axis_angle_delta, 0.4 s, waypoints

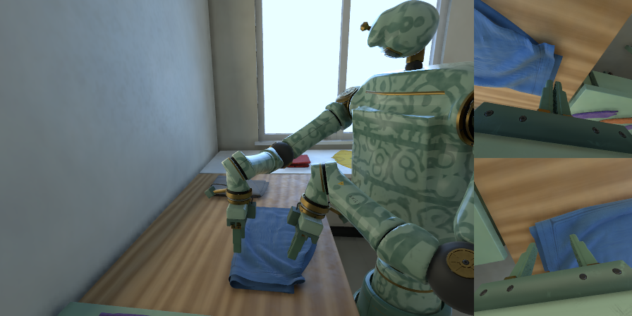R 529 -29 888, 4 -1 -100, -34 -94 -1, 60. L 411 64 891, 33 -11 -94, 33 94 1, 3. Base. Camera 635 610 1298, -16 -95 -26, -98 18 -5

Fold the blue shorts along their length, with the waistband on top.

right position: 0.2 3.9 -5.6; rotation: -0.69 0.72 -0.01 2.4; gripper: 5.6
left position: -0.8 -0.4 -5.4; rotation: -0.93 0.30 -0.22 2.0; gripper: 5.6
base: 0.0 0.0 0.0
